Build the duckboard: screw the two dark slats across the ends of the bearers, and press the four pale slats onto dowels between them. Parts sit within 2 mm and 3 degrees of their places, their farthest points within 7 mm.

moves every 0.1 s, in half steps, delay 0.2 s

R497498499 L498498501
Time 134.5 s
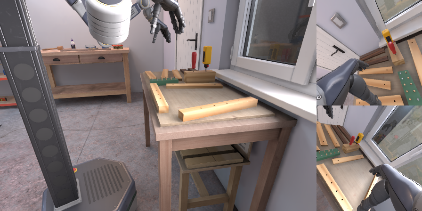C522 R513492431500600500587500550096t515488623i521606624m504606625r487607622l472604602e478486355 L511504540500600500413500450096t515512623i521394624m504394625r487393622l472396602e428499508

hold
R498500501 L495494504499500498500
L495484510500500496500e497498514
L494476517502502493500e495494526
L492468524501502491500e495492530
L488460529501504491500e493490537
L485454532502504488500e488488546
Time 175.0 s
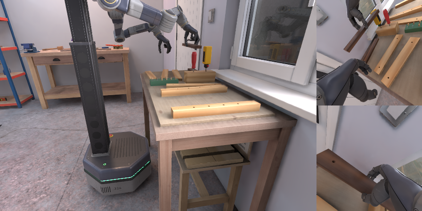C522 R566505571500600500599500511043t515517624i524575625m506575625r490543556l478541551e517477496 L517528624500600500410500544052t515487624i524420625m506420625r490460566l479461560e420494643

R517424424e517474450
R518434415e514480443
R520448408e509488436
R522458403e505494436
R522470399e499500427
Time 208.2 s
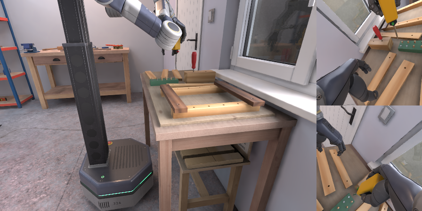C522 R531509526499600504585499553037t515515624i521567625m504567625r487566622l473565609e513499442 L524528583500600500410500544061t515491625i523416626m506416625r490460566l478461559e440440626

R497532497500498500500e485516489
R497514499
hold
hold
R499496496
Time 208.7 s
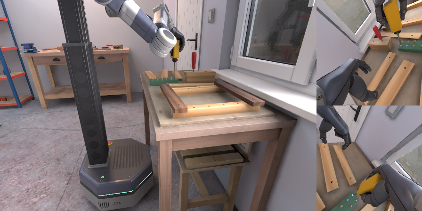C522 R531518526498600504584499555037t515515624i521567625m504567625r487566622l473565609e509504439 L524528583500600500410500544061t515491625i523416626m506416625r490460566l478461559e440440626

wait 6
R499502498
R501508497
R500510496
R499508496
R499508496
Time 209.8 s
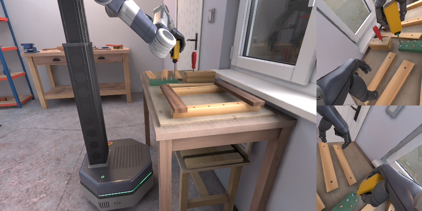C522 R531520526498600504584499555037t515515624i521567625m504567625r487566622l473565609e508505439 L524528583500600500410500544061t515491625i523416626m506416625r490460566l478461559e440440626

R497510499
R497512499
hold
hold
R499508496
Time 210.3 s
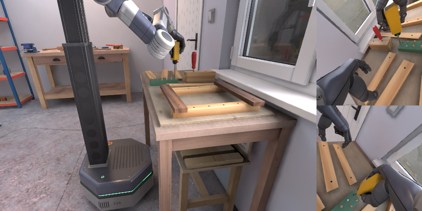C522 R531521526499600505583498555037t514515624i521567625m504567625r487566622l473565609e508505438 L524528583500600500410500544061t515491625i523416626m506416625r490460566l478461559e440440626

hold
hold
hold
R499506496
R499494496
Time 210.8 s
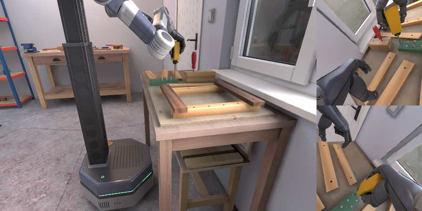C522 R531521526499600505583498555037t514515624i521567625m504567625r487566622l473565609e508505438 L524528583500600500410500544061t515491625i523416626m506416625r490460566l478461559e440440626

R497478497
R497462499
R497454499
R497458497t501520496r501495498
R497464497
